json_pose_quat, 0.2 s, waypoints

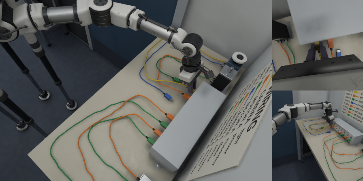R 974 149 59, 33 -11 -94, -31 -95 0, 16. Camera 871 -346 751, -14 48 -86, 93 37 5
{"arm": {"position": [0.974, 0.149, 0.059], "rotation": [0.027, 0.972, -0.155, 0.173], "gripper": 0.016}}

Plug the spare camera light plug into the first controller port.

{"arm": {"position": [0.973, 0.148, 0.058], "rotation": [0.028, 0.972, -0.158, 0.172], "gripper": 0.026}}
